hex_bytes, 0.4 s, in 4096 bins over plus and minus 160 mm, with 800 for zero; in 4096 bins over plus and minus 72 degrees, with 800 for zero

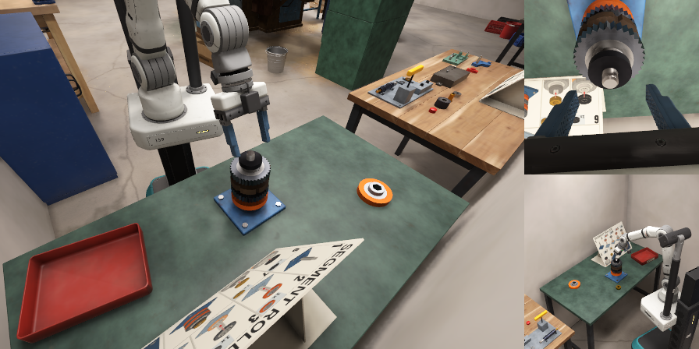R -7 346 434, 24 93 -28, 76 0 65, 76. Camera 569, 4 71 70, 100 -5 0

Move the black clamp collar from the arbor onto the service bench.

86F80191B8008008004FB
